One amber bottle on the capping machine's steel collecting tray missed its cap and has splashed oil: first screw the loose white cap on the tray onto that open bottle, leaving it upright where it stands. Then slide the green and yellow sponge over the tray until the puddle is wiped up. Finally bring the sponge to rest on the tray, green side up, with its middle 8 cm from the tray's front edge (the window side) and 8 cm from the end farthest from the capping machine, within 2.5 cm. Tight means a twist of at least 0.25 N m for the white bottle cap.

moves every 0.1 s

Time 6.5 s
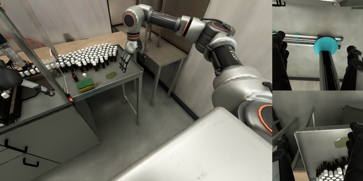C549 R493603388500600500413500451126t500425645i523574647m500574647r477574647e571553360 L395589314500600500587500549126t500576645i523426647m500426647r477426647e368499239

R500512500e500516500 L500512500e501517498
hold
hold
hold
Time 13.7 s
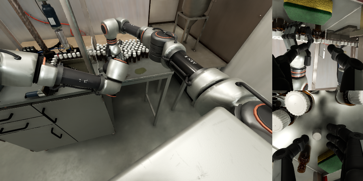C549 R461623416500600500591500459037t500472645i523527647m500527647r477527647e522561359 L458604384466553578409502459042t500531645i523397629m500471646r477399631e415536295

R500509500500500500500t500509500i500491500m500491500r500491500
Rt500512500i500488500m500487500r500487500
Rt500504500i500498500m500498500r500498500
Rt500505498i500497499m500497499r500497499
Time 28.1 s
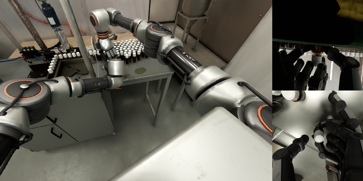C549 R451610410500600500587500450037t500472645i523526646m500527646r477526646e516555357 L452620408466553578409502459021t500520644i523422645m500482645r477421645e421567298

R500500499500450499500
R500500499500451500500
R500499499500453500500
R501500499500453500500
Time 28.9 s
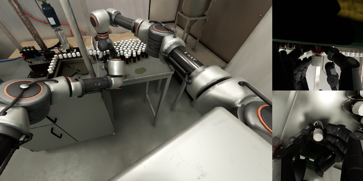C549 R453610408500600501560499580037t500472645i523526646m500527646r477526646e519555358 L452620408466553578409502459021t500520644i523422645m500482645r477421645e421567298

R504502498500471500500
R502501499499484500500
R501500500499495500500
hold
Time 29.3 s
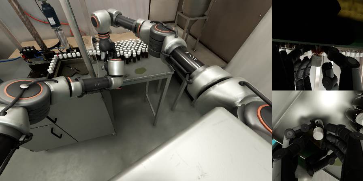C549 R453611408500600500542500591037t500472645i523526646m500527646r477526646e520555359 L452620408466553578409502459021t500520644i523422645m500482645r477421645e421567298

hold
Rt500503500i500498500m500498500r500498500
Rt500505500i500496500m500496500r500496500
R500500499t500505500
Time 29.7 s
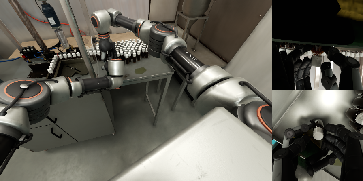C549 R453611408500600500542500591032t500475645i523524646m500524646r477524646e520555359 L452620408466553578409502459021t500520644i523422645m500482645r477421645e421567298

Rt500505500i500496500m500496500r500496500
Rt500505500i500496500m500496500r500496500
Rt500505500i500496500m500496500r500496500
Rt500505500i500496500m500496500r500496500
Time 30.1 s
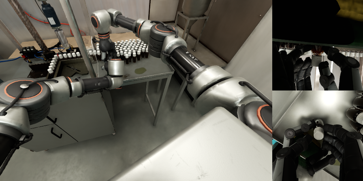C549 R453611408500600500542500591022t500480645i523519646m500520646r477519646e521555359 L452620408466553578409502459021t500520644i523422645m500482645r477421645e421567298

Rt500505500i500496500m500496500r500496500
Rt500505500i500496500m500496500r500496500
Rt500505500i500496500m500501500r500496500
Rt500505500i500496500r500496500
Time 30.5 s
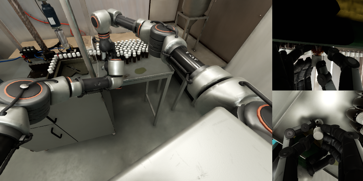C549 R454611408500600500542500591016t500485645i523515646m500519647r477515646e521555359 L452620408466553578409502459021t500520644i523422645m500482645r477421645e421567298

Rt500501500i500496500r500496500
Rt500499500i500496500r500496500
Ri500501500r500496500
Rr500496500
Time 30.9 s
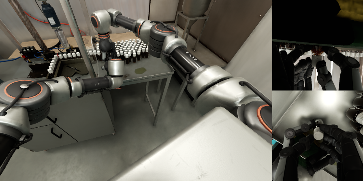C549 R453611408500600500542500591017t500485645i523514647m500520646r477510646e521555359 L452620408466553578409502459021t500520644i523422645m500482645r477421645e421567298

Rr500496500
Rr500496500
Rt500501500r500498500
Rt500508497i500496499m500496499r500498499
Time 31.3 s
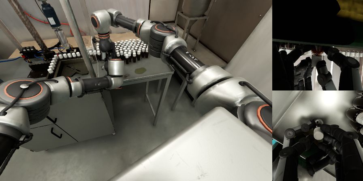C549 R453611408500600500542500591017t500485645i523515646m500520646r477506646e521555359 L452620408466553578409502459021t500520644i523422645m500482645r477421645e421567298

Rt500515493i500492497m500492498r500495497
Rt500517492i500491496m500491497r500493496
R501500500m500491497
Rt500513494i500491497m500490497r500497499
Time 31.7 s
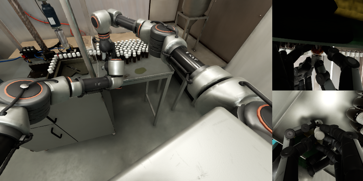C549 R454611408500600500542500591011t500490643i523513646m500519646r477500643e521555359 L453620408466553578409502459021t500520644i523422645m500481645r477421645e421567298

hold
Ri500490497
hold
hold
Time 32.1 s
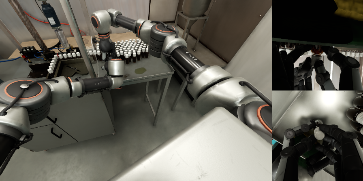C549 R454611408500600500542500591011t500490643i523513646m500519646r477499643e521555359 L453620408466553578409502459021t500520644i523422645m500481645r477421645e421567298

hold
Rt500510496i500492497m500491497r500501501
Rt500509496
hold
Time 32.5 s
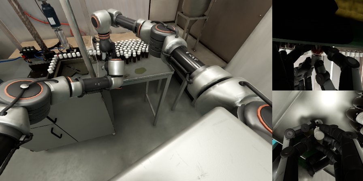C549 R454611408500600500542500591011t500489644i523513646m500518646r477500644e521555359 L453620408466553578409502459021t500520644i523422645m500481645r477421645e421567298

Rm500492498
hold
hold
R500500499500508500500
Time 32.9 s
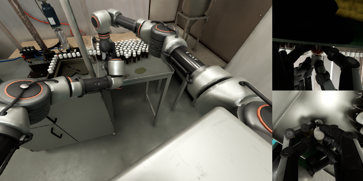C549 R454611408500600500544500590011t500489644i523513646m500518646r477500644e521555359 L453620408466553578409502459021t500520644i523422645m500481645r477421645e421567298

R499500498500519500500
R498500498500531500500
R497500498500540500500
R496500498500542500500t500510496m500492497
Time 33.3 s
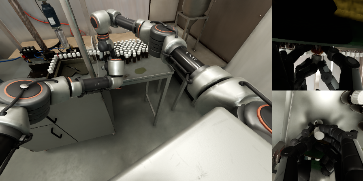C549 R453611407500600500577500564011t500489644i523513646m500518646r477500644e521555359 L452620408466553578409502459021t500520644i523422645m500482645r477421645e421567298

R496500499500541500500t500512495i500491497m500491497r500499500
R496500500500542500500t500514493i500490496m500490496r500498498
R496500501500544500500t500515493m500489496r500497498
R497500501500543500500r500498499
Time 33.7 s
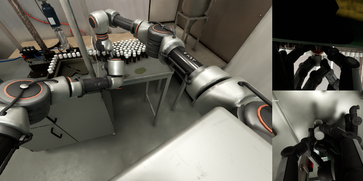C549 R451611407500600500600500495010t500490644i523512646m500518646r477498642e518555358 L452620408466553578409502459021t500520644i523422645m500482645r477421645e421567298

R497500501500542500500
R498500502500543501500
R498500503500544501500
R498500503500543500500
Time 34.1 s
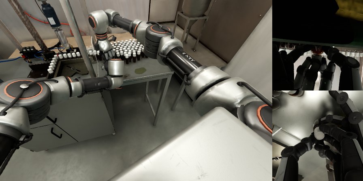C549 R450611408500600500576500435010t500490644i523512646m500518646r477498642e516555357 L452620408466553578409502459021t500520644i523422645m500482645r477421645e421567298

R498500503500541500500
R499500504500542500500
R500500504500543500500
R501500503500541500500
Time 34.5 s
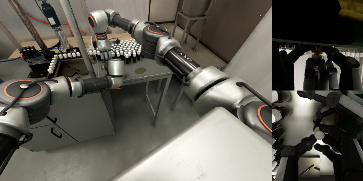C549 R450611410500600500521500402010t500490644i523512646m500518646r477498642e514555356 L452620408466553578409502459021t500520644i523422645m500482645r477421645e421567298

R501500503500537500500
R501500503500533500500
R501499502500530500500
R501500502500528500500
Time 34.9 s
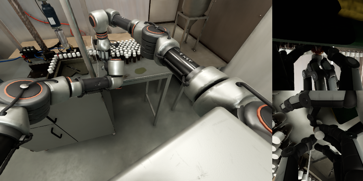C549 R450611411500600500472500404010t500490644i523512646m500518646r477498642e513555356 L452620408466553578409502459021t500520644i523422645m500482645r477421645e421567298

R502500502500526500500
R502500501500526500500
R502500501500526500500
R502500501500522500500
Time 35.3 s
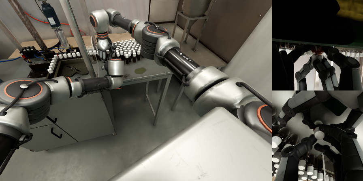C549 R451611411500600500437500422009t500491644i523512646m500518646r477498642e513555356 L452620408467553578409502459021t500520644i523422645m500482645r477421645e421567298

R501500501500515500500
R500499500500507500500t500513494i500489496m500488496
hold
hold
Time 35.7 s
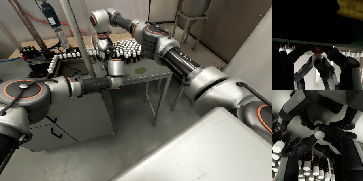C549 R451611411500600500430500429009t500491644i523512646m500518646r477498642e513555356 L452620408467553578409502460021t500520644i523422645m500482645r477421645e421567298

R500500500500505500500t500515492i500488495m500487495r500499499 L500500500500500500500
R501500501500511500500t500517491i500487494m500486494r500498499
R502500501500519500500m500485494
R502500500500524500500
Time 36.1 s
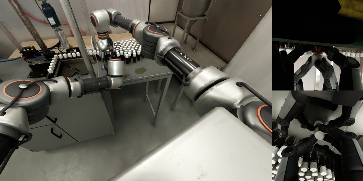C549 R452611412500600500416500445009t500491643i523511646m500518646r477496641e514555356 L452620408467553578408502460021t500520644i523422645m500482645r477421645e421567298

R502500500501520500500
R501499500501514500500
R500499501500508500500
R500500501
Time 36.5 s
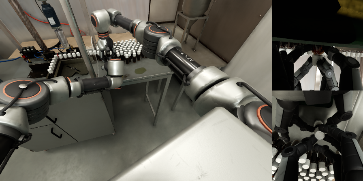C549 R452611412500600500408500460009t500491643i523511646m500518646r477496641e514555357 L452620408467553578408502460021t500521644i523422645m500482645r477421645e420567298

hold
hold
R500499500500496500500t500515492i500489495 Lt500471486m500539478r500501500
R500499500500492500500t500510495i500492496m500489496r500501500 Lt500475489m500534483
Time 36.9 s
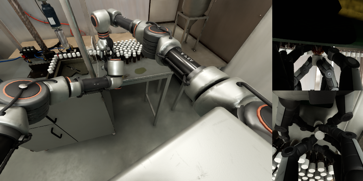C549 R452611412500600500410500456009t500491643i523511646m500518646r477496641e514555357 L452620408467553578408502460021t500521644i523422645m500482645r477422645e420567298

R500499500500492500500t500504499i500497499m500496499 Lt500478491m500530486
R501498500500493500500t500499500i500501500m500501500 Lt500480492m500527488
R502498500500496500500t500499500m500501500r500501500 Lt500481493m500525490
R503497500t500498499i500501499m500501499r500502500 Lt500482493m500524490
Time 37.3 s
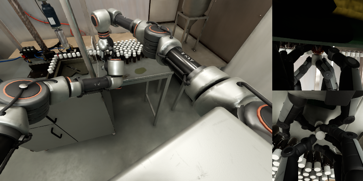C549 R452611412500600500415500448014t500489644i523514646m500522646r477497641e515555357 L452620408467553578408502460022t500521644i523422645m500481646r477422645e421567298

R502494500t500498499i500501499m500501499r500503500 Lt500483494m500523491
R502490500500500500500 Lt500484494
R502483500500498500500t500491501i500507500m500506500r500514503 Lt500485494m500523491
R503478500500496500500t500485502i500513501m500513501r500524505 Lm500522491
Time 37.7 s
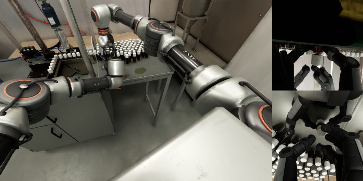C549 R453605412500600500416500446023t500484644i523518646m500526646r477506643e516553357 L452620408467553578409502459022t500521644i523422645m500481646r477422645e421567298

R503481500500494500500t500480502i500518501m500517501r500523504 L497500499
R502486501500494500500t500479501i500519501m500518501r500527503 L494500498t500486495
R502492501500496500500t500479500i500519500m500518500r500525501 L493500498
R501497501500497500500t500481500i500516500m500515500r500522501 L493500499
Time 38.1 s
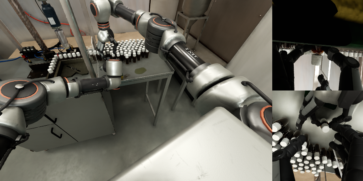C549 R455599412499600500420500440068t500462645i523540647m500547647r477537647e517549358 L450620407467553578409502460022t500521644i523422645m500481646r477422645e419567297

R501500501500497500500m500508500r500514500 L494500499
R502500501500497499500i500505500m500502500 L496500499t500489496m500517494
R502500501500497499500m500498500 Lt500496499m500506498
R501499500500497500500m500497500 L499499500t500501500m500499500
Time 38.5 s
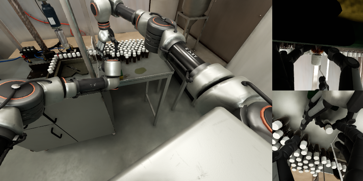C549 R455599412500600500423500436081t500452645i523547647m500551647r477547647e517549357 L448620407467553578409502460024t500521645i523422645m500480646r477422645e417566297

R501499500500497500500m500496500 Lt500501500m500499500
R502500501500497500500m500496500 Lt500502500m500499500
R502500501500497500500 L501499498t500502500m500499500
R502500501500497500500 L503496494t500506500i500494497m500495500r500494497
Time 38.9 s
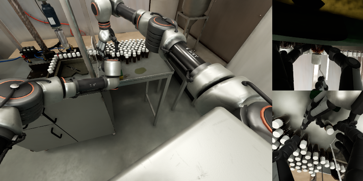C549 R456599413500600500426500433078t500452645i523547647m500547647r477547647e518549358 L449619406467553578409502460028t500524645i523422645m500478647r477422645e416566297

R502499501500497500500 L507490484t500510500i500486492m500491500r500485492e490487498
R502499501500497500500 L510484475t500508500i500484491r500483491
R502500498500495500500 L512481470i500485490r500487492
R503501495500490500500 L512482467i500489491r500490492
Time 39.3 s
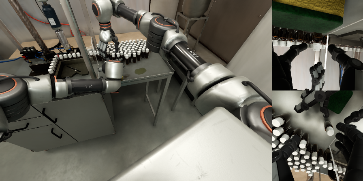C549 R457600412500600500431500427078t500452645i523547647m500547647r477547647e519550358 L453613395467553578408503460044t500532645i523404635m500470647r477404635e411561296

R505503487500480500500 L511485459i500492494r500496496e482484495
R506505478500471500500 L509488450i500495496r500495496e479485494
R507505474500467500500 L508488445i500497498e480487493
R507505472499465500500 L508489444e486488494
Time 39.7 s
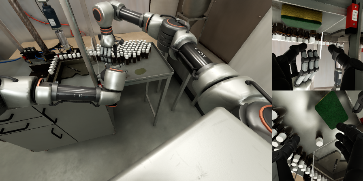C549 R459603403500600501469501405078t500452645i523547647m500547647r477547647e530551361 L457608373468553579408503460045t500532645i523397629m500469647r477401633e402555294

R508506471499464500500 L508492446r500496496
R507505473499464500500 L507491451r500497497
R506505479499471500500 L506492458r500497497
R504503485499480500500 L505495467
